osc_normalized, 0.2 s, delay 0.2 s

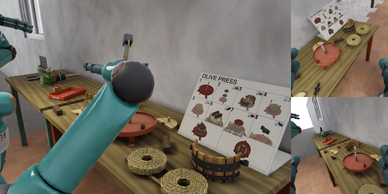R 482 -228 1220, 12 99 -7, 98 -13 -14, 126, tips 0 -75 146, 12 74 147, -12 74 147. L 206 265 1300, 77 -40 -50, -57 -78 -25, 126, tips 0 75 145, 12 -74 147, -12 -74 147. Base. Camera 338 -854 1338, 32 90 -30, 94 -34 -3

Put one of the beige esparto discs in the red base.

[0.002, 0.003, 0.001, 0.000, 0.000, 0.000, -1.00, 0.000, 0.000, 0.000, 0.000, 0.000, 0.000, 0.000, 0.000, 0.000, 0.000, 0.000, 0.000, 0.000, 0.000, 0.000, -1.00, 0.000, 0.000, 0.000, 0.000, 0.000, 0.000, 0.000, 0.000, 0.000, 0.074, 0.128, -0.019]
